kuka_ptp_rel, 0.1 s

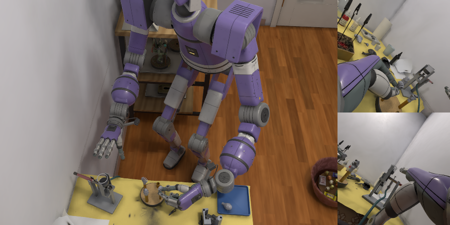R joints 26 17 -22 96 9 6 4, 535 -71 725, 74 31 -60, 55 23 80, 96, tips 46 -30 112, 26 142 99, 5 153 102, -17 145 97. L joints 37 27 -6 76 113 -43 -11, 548 177 738, 17 -96 -22, -99 -17 0, 0, tips 14 -37 125, 16 -55 126, 6 -44 67, -10 -41 60. Torso joints 354. Base. Camera 1009 491 1827, -55 -34 -76, -53 85 0

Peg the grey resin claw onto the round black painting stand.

L: PTP_REL {A1 0.05, A2 -0.12, A3 0.05, A4 -0.24, A5 0.04, A6 -0.11, A7 -0.22}
